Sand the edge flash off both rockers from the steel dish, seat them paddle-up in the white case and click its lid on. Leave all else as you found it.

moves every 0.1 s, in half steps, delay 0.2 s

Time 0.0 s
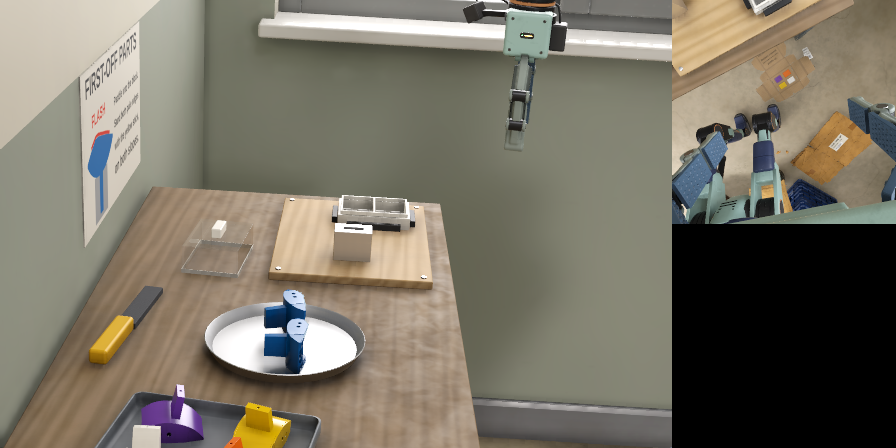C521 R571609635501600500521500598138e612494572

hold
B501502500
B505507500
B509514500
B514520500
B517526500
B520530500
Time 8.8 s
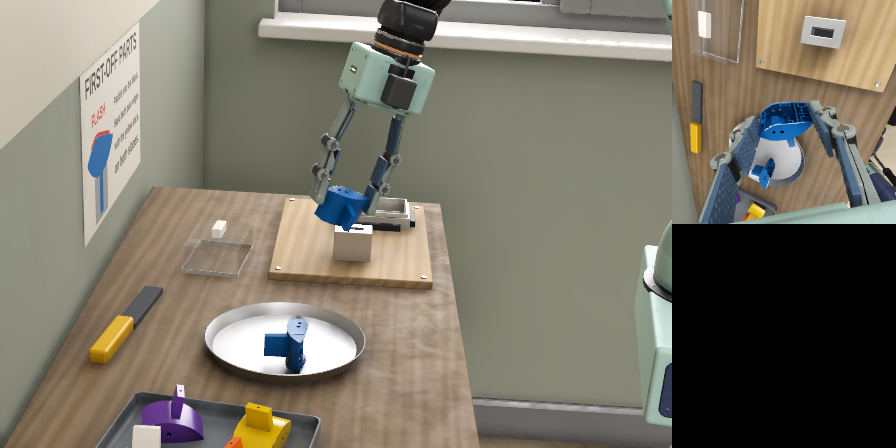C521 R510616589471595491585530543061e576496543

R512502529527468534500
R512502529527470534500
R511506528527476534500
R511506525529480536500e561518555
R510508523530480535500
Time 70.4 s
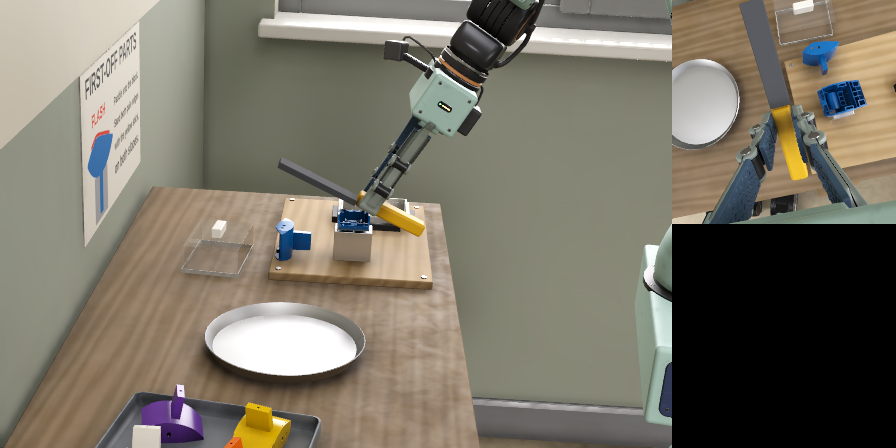C521 R519618589450587501502500600021e576493532

R467508484501502480500
R442510471504502468500
R425510459506504458500
R407508451507510454500e388552417
R395504443506518455500e374578408
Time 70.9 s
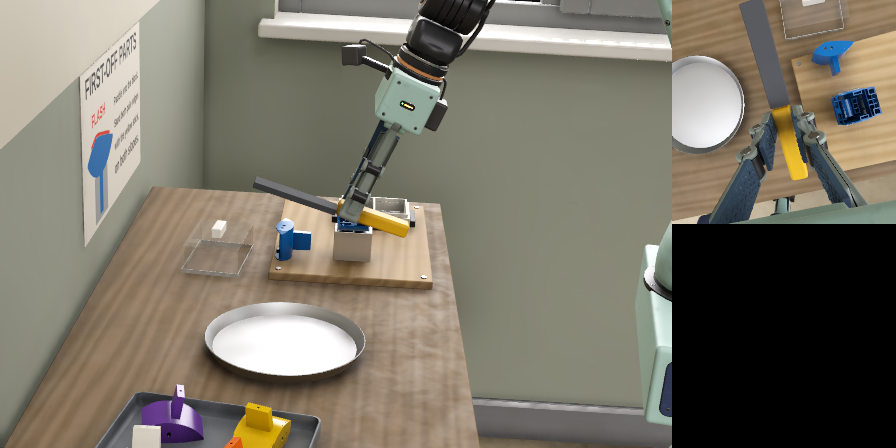C521 R510619584467595502503498600021e570494528

R392500440502534466500
R399500445500552482500
R402502448500572497500
R403508449501588507500
R410514451499594511500e451568465
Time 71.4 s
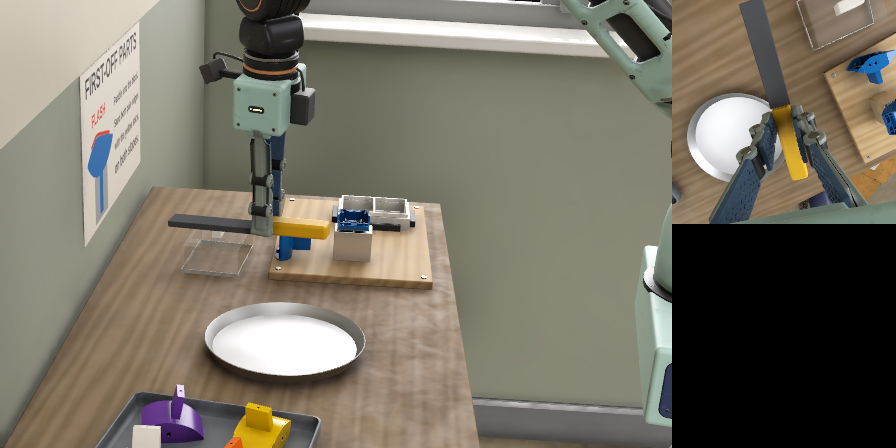C521 R483620570502600509533491594021e541514507

R414518456501594513500
R418530458501590513500
R422542459499586511500
R430552465499578511500
R438560469499570508500
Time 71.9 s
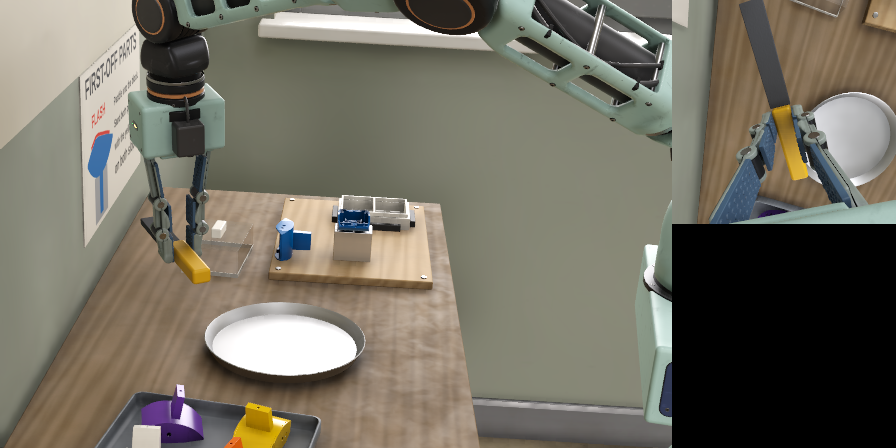C521 R459626557502600510593494535021e527533498

R452562475499554508500e473568502
R466560482500538506500
R479548491500522506500
R492536499
R498524501
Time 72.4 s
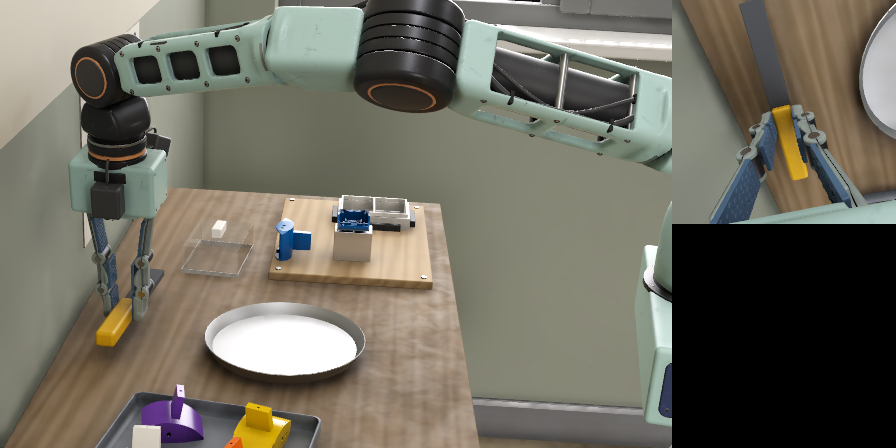C521 R446641549502600509599499485021e519553499

R501514502500500500500
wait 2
R500502500
hold
R500502500502500499521
hold
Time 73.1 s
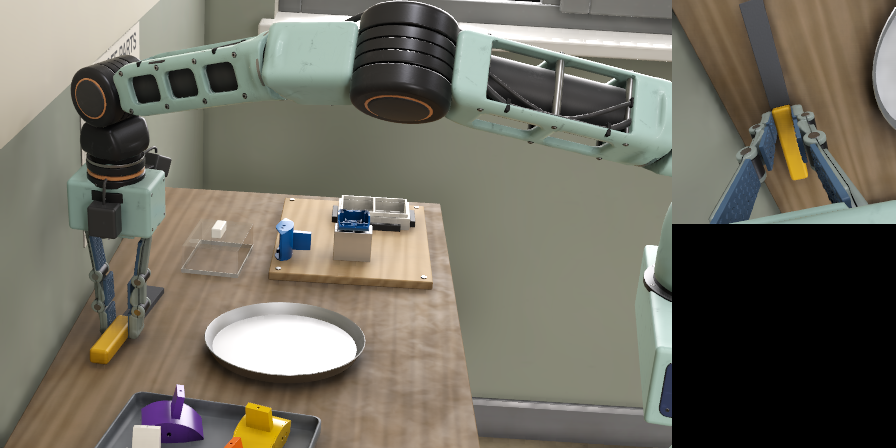C521 R445646550501600509599500483021e518556500

hold
hold
R500500500
R500488500
R500472500500500503500
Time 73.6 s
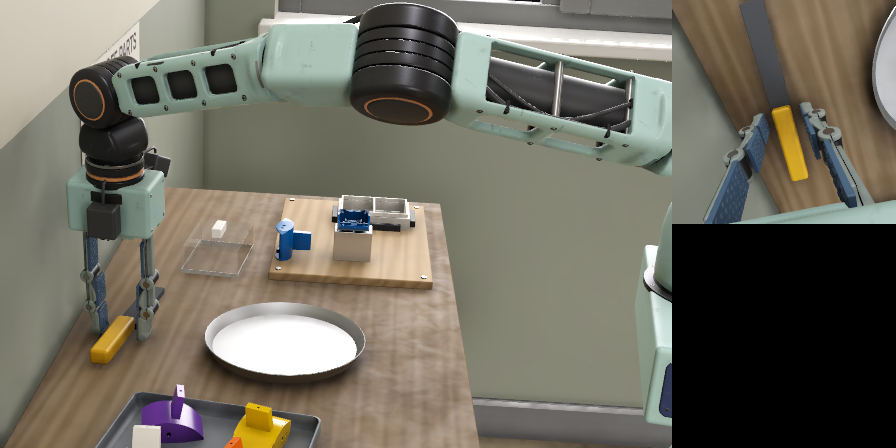C521 R445646550502600509598500483042e518556500

R504448507499498511500
R509430519500498521500
R516424531499498538500e549398468
R523430541499496551500
R529438546500496555500
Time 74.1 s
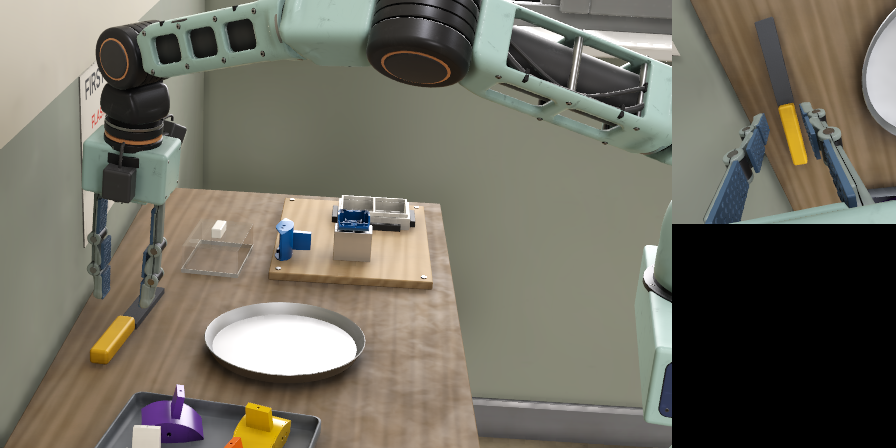C521 R446634552489599508598512484042e522546497

R531458545501496550500
R530476540501496541500
R527484534500496540500
R528482532500496540500
R533486538503496543500
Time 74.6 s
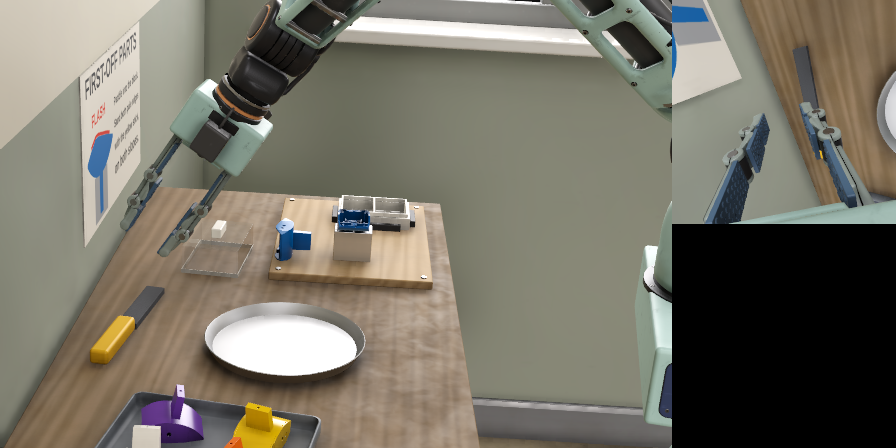C521 R453622563444583506582556488042e540516502

R538490547505492549500
R541492557508490552500e469528562
R556492568519486550500e471534592
R580494576535478541500e468548600
R597498578556470525500
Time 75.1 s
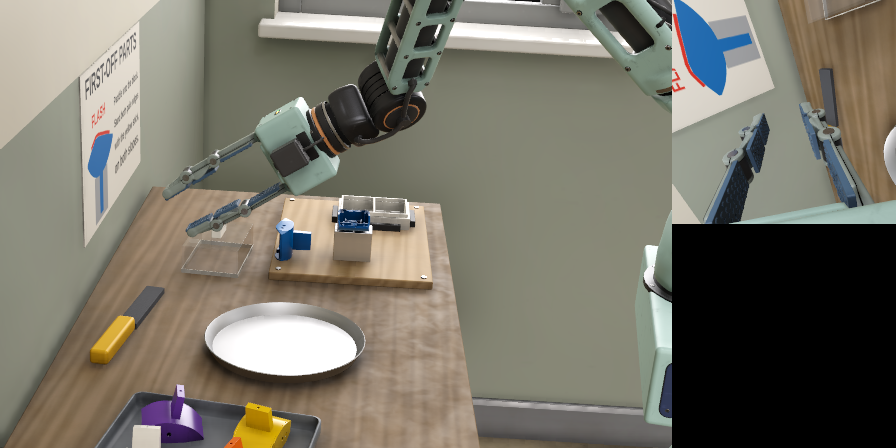C521 R463618574414551504550586495042e541513518

R604502574574466509500
R610504566584464501500
R615508559585464497500
R613514553583468494540e495550571
R610520547578470495540e526526591
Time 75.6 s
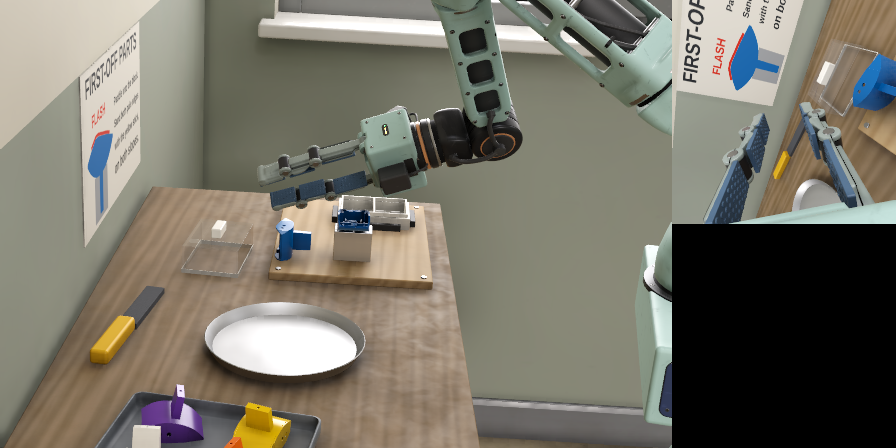C521 R492618594406534502528576559042e534526539

R605522541568472496540e555504603
R598524537563474496537e565502599
R584524530556478497500e562504584
R568528523543482497500e547514566
R549526516530488498500e535514546
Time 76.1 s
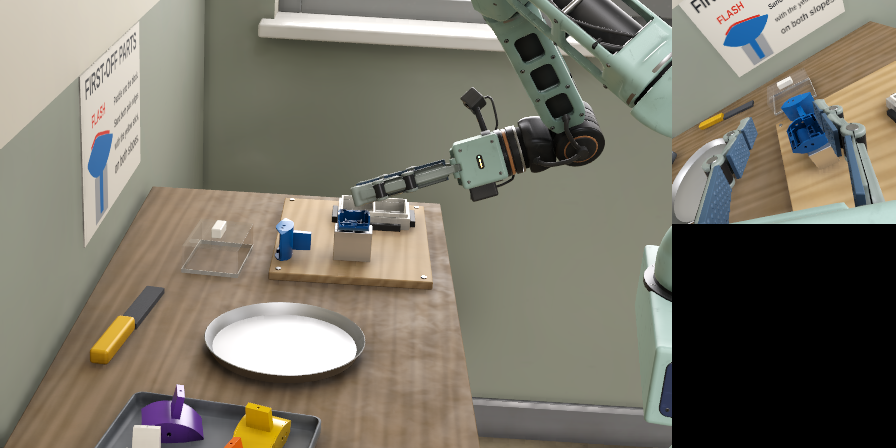C521 R520623606406534502509521597080e542532563

R526520509517494498500e525508529
R511512504509496498500e515502514
R504506502
hold
hold
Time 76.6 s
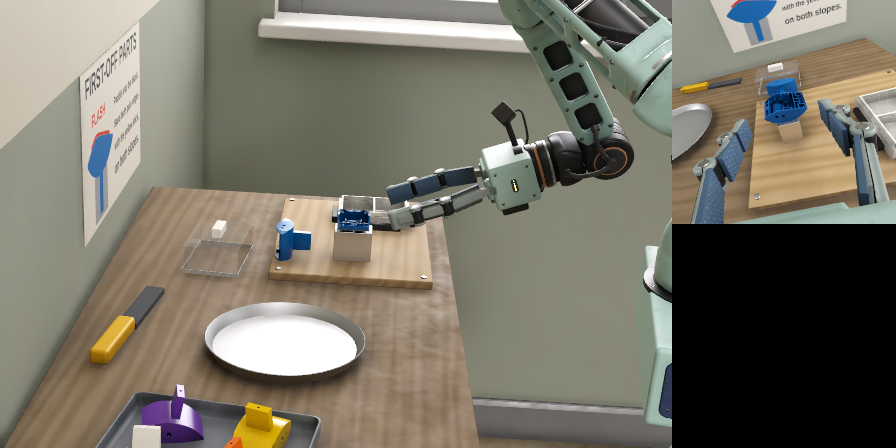C521 R529628610406534501501500600085e551535575

hold
R492502499500502500490
R483506499501502502500
R472510501503502503500
R464514502503504503500
R463514500
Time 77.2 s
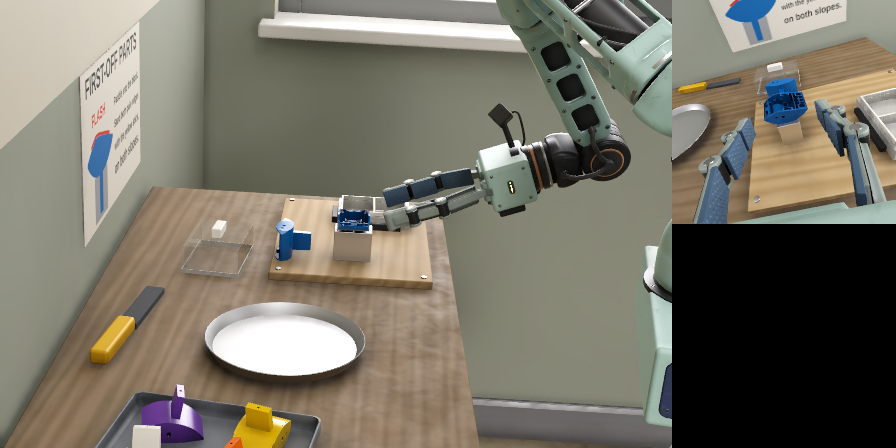C521 R527629609406534502502500600074e551535575

R466512500503502500500
R474508501
R486504502500500500460
R493502501500500500460
R497500500500500500460
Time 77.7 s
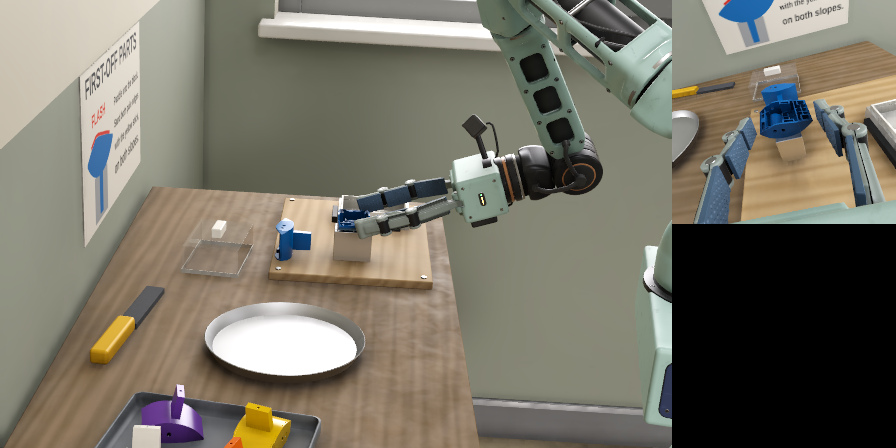C521 R518632610406532505504497600075e548537573

R500500500500500500460
R501500502500500500490
R500500500500500500490
R500498500500500500490
R500494500
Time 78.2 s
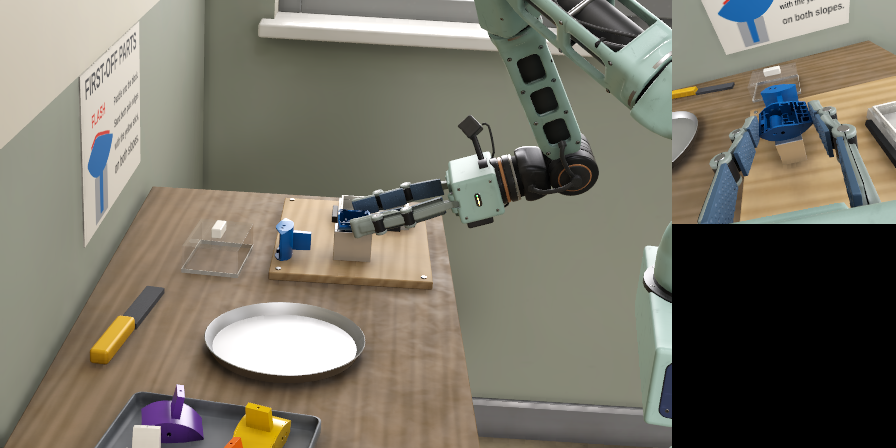C521 R518632610406532505504498600061e547537573

R500488500
R502478499
R502470499500500497500
R504466499499500487500
R507468499499500477500
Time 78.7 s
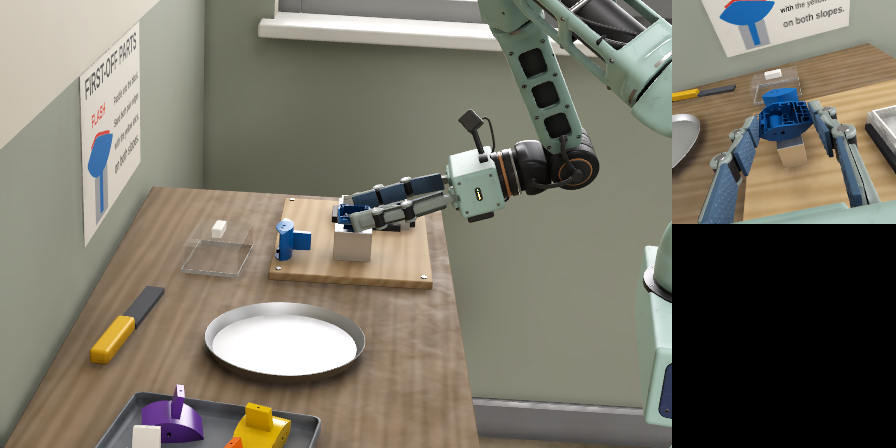C521 R518630610406533505504498600061e548534571

R514476498498500462500e490434419
R517484496497500447500
R517488496496502440500
R521492497496502435500
R520496499496502432500e476482399
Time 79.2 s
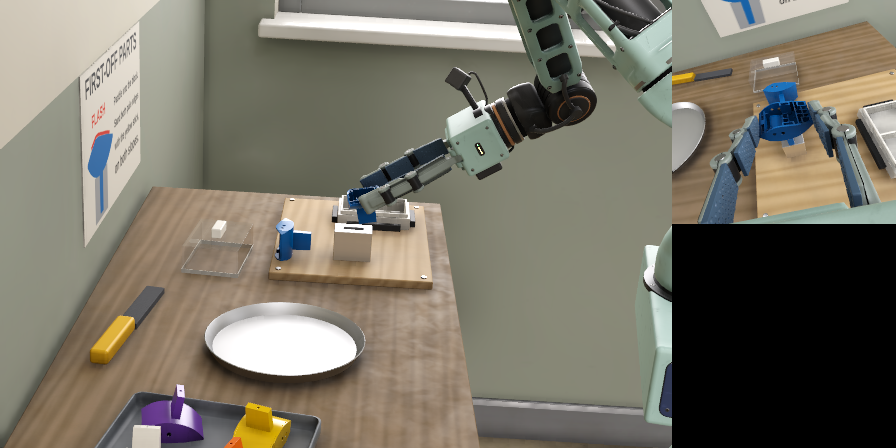C521 R520623609419558503503498600061e547519554

R517500498497500433500e455514412
R511512498497500433500e437544430
R508524501499500432500e424572447
R504538499497500433500e420594463
R503544497496502435500e425610478
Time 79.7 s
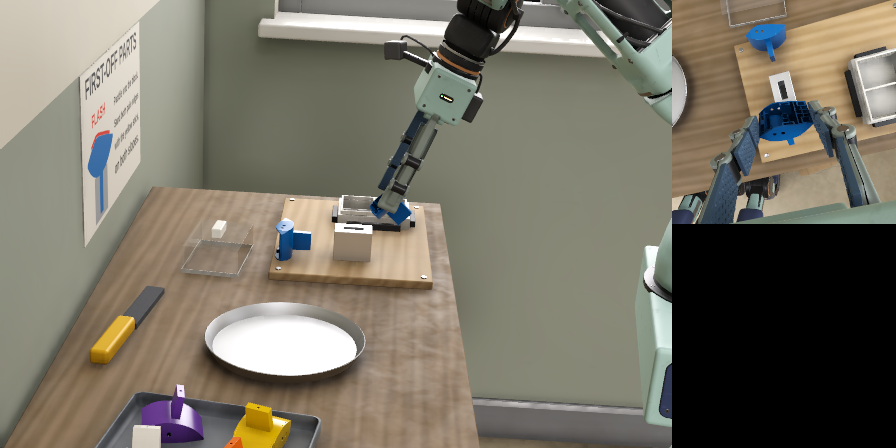C521 R526623608468595501503500600061e539517529

R502546499497502442500e440608492
R502544499498500452500e456596501
R503538497498500467500
R502530499499500480500
R502520499
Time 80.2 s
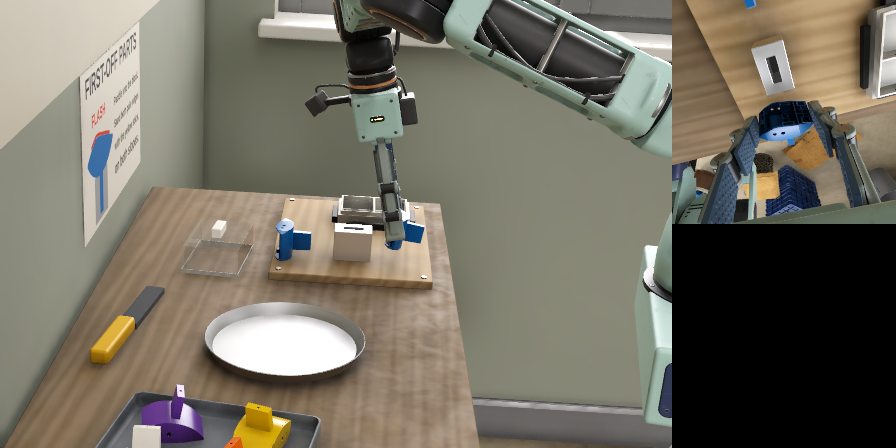C521 R527633609525597499503500600061e521544524

R500512500
R501506502
R501502502500500500500
hold
hold
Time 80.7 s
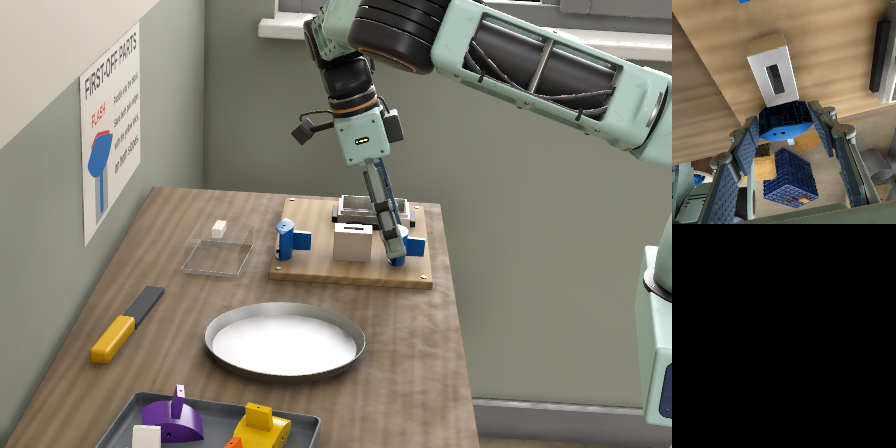C521 R528638609534594499503500600061e519550525

hold
R499502498502500499500
R499504498503500497500
R500504500506500498500
hold
R500504500502498499515
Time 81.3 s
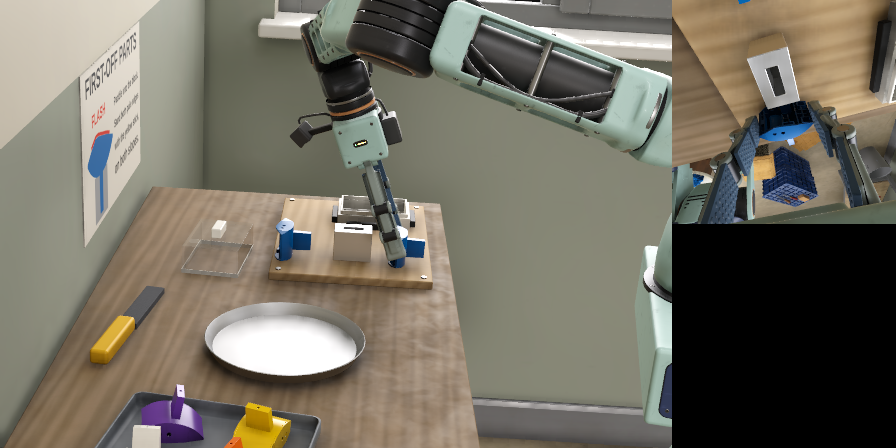C521 R528639608535594501503498600061e519551524

hold
hold
hold
R499498498
R494488500501500502500
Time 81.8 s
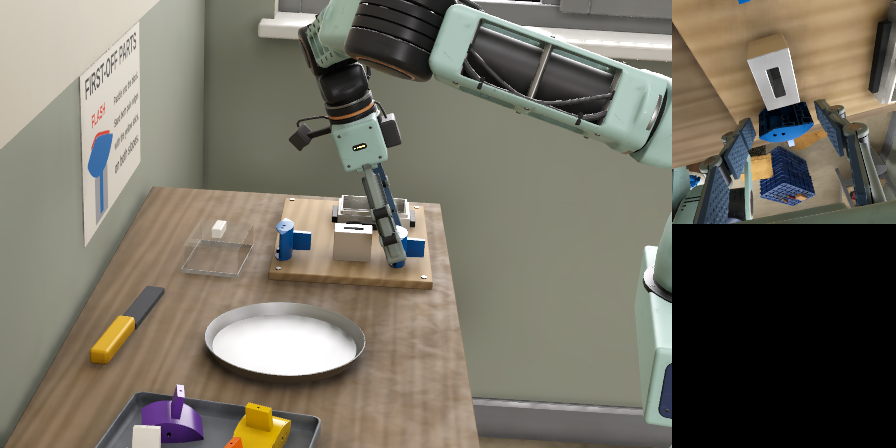C521 R528640608536593502503497600076e518551523

R494478500
R497468500499500511500
R503464500500500524500e518448493
R517468501500500540500e532422494
R531478499501500552500e550398509
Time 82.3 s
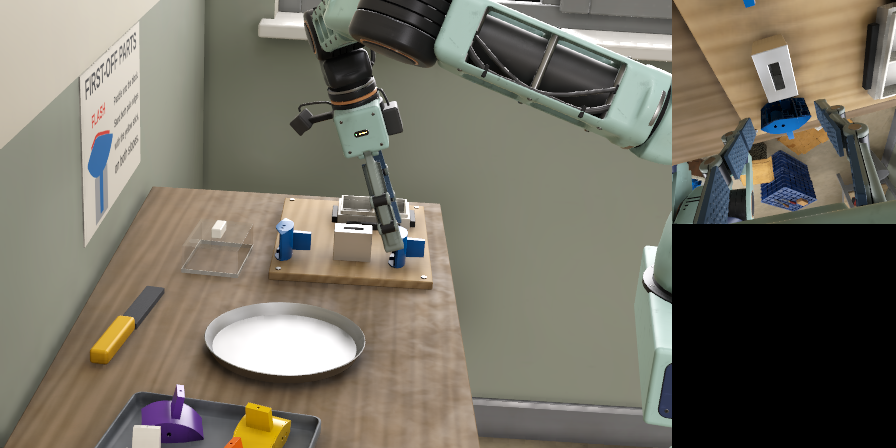C521 R527634608530595502503497600076e520547522

R543488500500500561500e570386535
R548498500500500567500e586390565
R550508499500498567500e593412591
R550510499500498567500e589444614
R545512500500498561500e571484621
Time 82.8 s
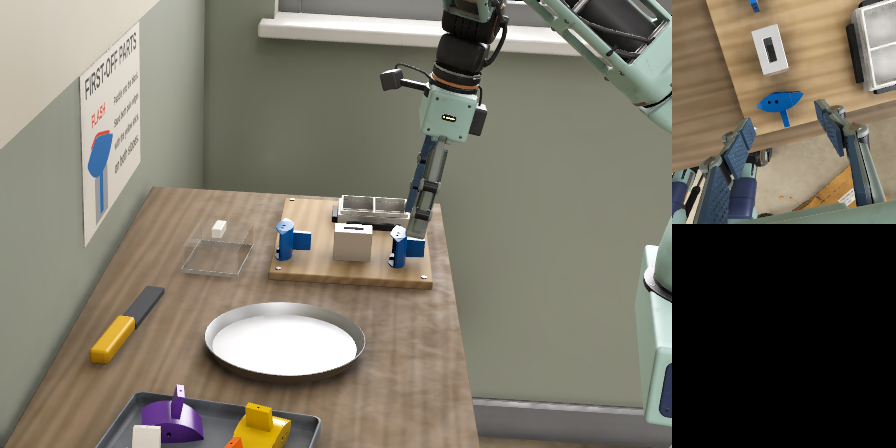C521 R536631608475597502504499600076e535521529

R538512501502498554500e556514619
R528508502501500541500
R518504500501500526500
R509504498501498513500
hold
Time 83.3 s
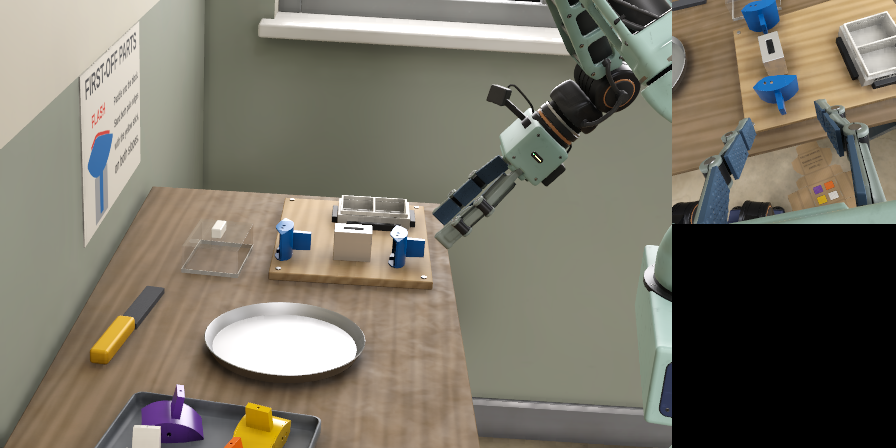C521 R546633608432573503504500600076e553517559

R500500500
hold
R500500500499500498460
R494506500499500498460
R486510499500500500460
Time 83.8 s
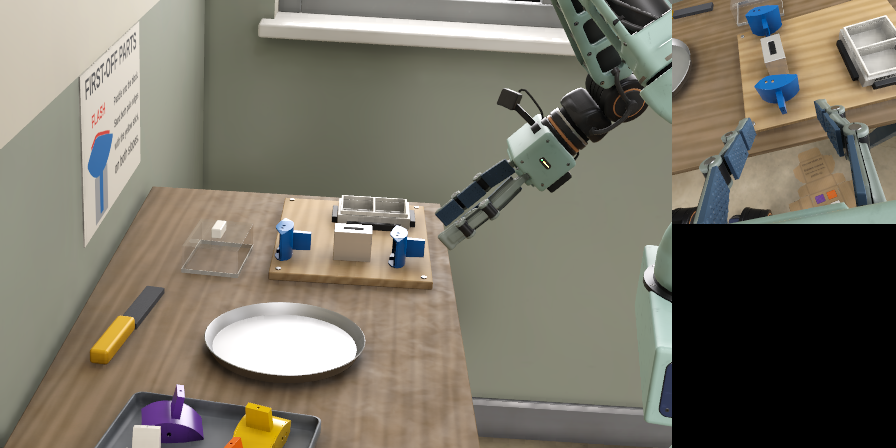C521 R547633608429571502503500600076e555519564

R476514500498500501460
R470518499498500501469
R473520500
R477520498
R484514500
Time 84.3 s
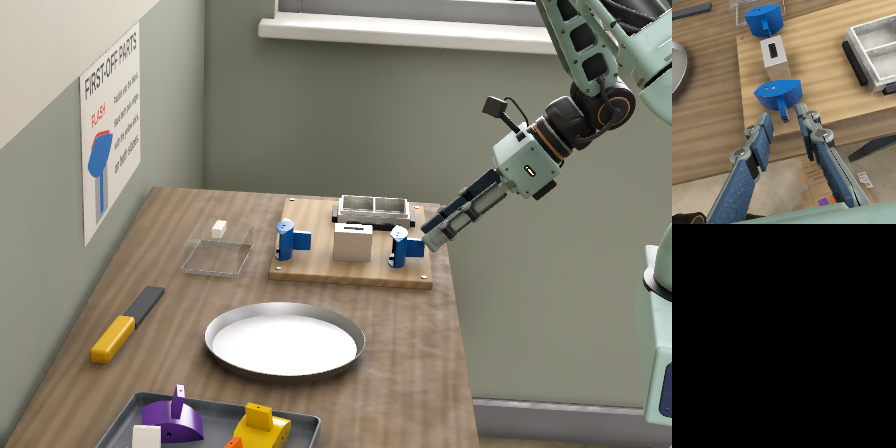C521 R541637608429570501503501600028e553521564

R490510501500500500472
hold
hold
hold
hold
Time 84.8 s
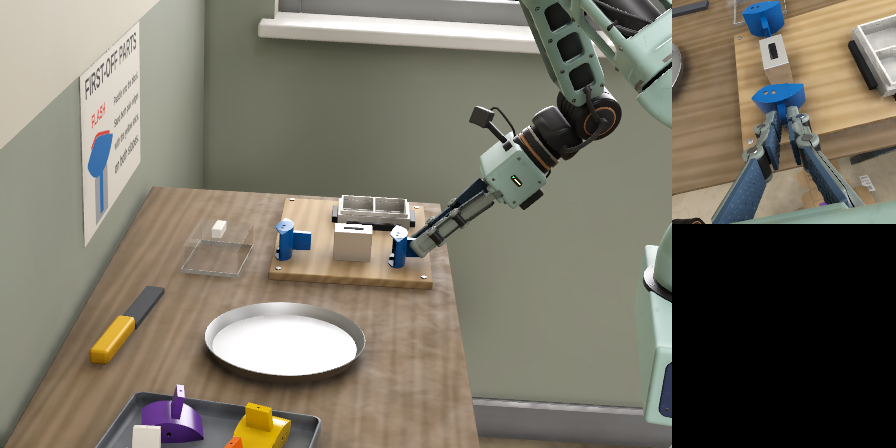C521 R538640608429570501503501600008e551523564

hold
R500498500
R500490500
R500478500497502500500
R498464501492508499500
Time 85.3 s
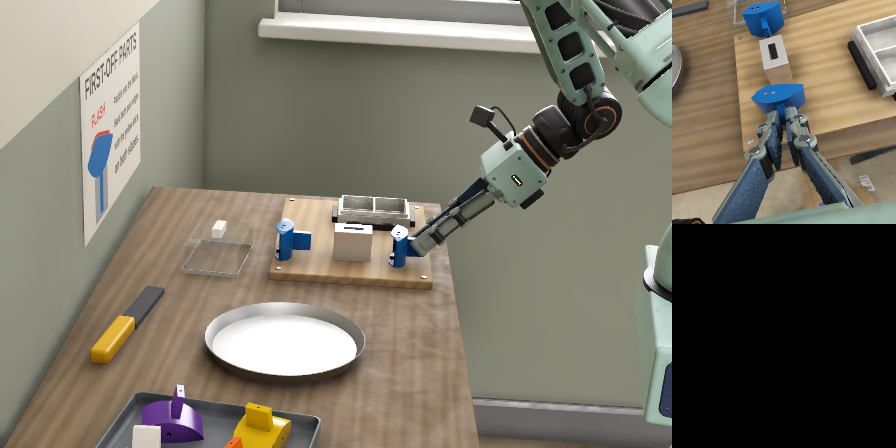C521 R538639608429570501503501600007e551523564

R497456505483518502500e509470474
R495454510469536504500e512472474
R493458514456550504500e514472477
R492464518444562506500e515476481
R492474518439568506500e511484488
